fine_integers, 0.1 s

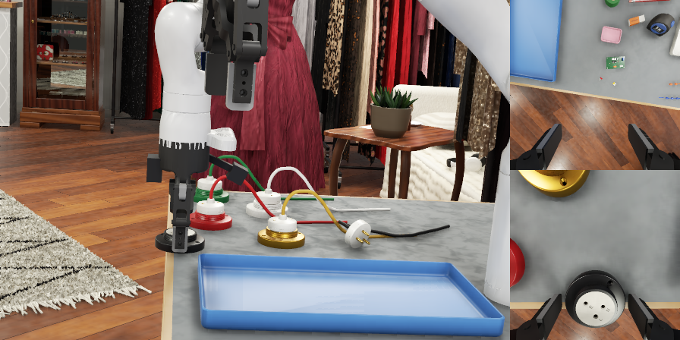R 485 -579 18, 0 0 -100, 16 99 0, 85. L 537 -82 300, 0 0 -100, 0 100 0, 85. Camera 695 615 380, -25 -94 -21, -97 25 7
48498,-57928,1796,2565,31285,-28,8529,53713,-8212,29954,2,31411,-5,8540

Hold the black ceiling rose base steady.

48489,-57922,1831,2565,31283,-32,6626,53712,-8213,29940,2,31414,-2,8540
